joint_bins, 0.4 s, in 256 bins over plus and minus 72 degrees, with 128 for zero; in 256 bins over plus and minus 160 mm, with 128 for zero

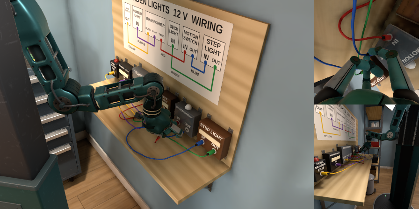R joints 77 8 97 0 -105 -21, 209 -412 64, 36 -53 -77, 43 -64 64, 21, tips 0 29 104, 12 7 150, -11 6 149. Torso joints 832. Base. Camera -538 -442 690, 82 11 -56, 15 -99 3

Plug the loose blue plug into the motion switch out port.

126 132 123 128 128 129 10 128 128 128 128 128 128 128 128 128 128 128 128 128
